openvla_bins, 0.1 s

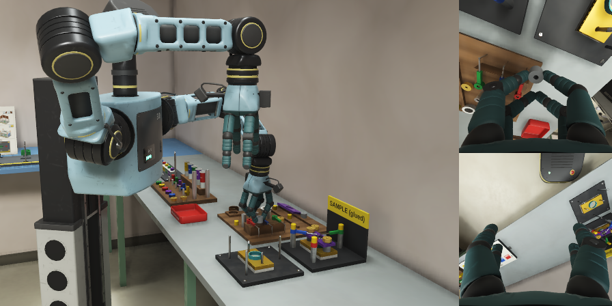R 23 2 912, -1 98 20, 16 -20 97, 112, tips 19 -66 131, 19 66 131, -19 66 131, -19 -66 131. L 78 189 1444, -7 96 28, -73 14 -67, 16, tips 19 17 131, 19 -16 131, -19 -6 128, -19 6 128. Base. Camera 566, 1 -98 -20

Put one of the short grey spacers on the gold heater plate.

128 128 128 128 128 128 255 128 128 128 128 128 128 128 128 128 128 128 128 124 131 112 128 141 131 3 128 128 128 128 128 128 128 128 128 128 128 128 128 128 128
